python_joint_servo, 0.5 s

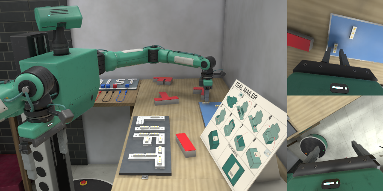R joints -24 87 50 109 97 -116 19, 405 -562 223, 0 0 -100, 0 -100 0, 110. L joints 87 58 -90 78 89 -88 36, 653 472 42, 0 0 -100, 27 -96 0, 28. Torso joints 517. Base. Camera 862 -1034 606, -35 87 -34, 93 35 -4
right.servo_j([-0.418, 1.526, 0.880, 1.900, 1.687, -2.019, 0.328])
right.gripper.move(0.110)
left.servo_j([1.524, 1.021, -1.564, 1.369, 1.554, -1.531, 0.625])
left.gripper.move(0.028)
torso.move(0.517)
base.move(0.000, 0.000, 0.000)

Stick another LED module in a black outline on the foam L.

left.servo_j([1.496, 1.017, -1.566, 1.367, 1.544, -1.505, 0.619])
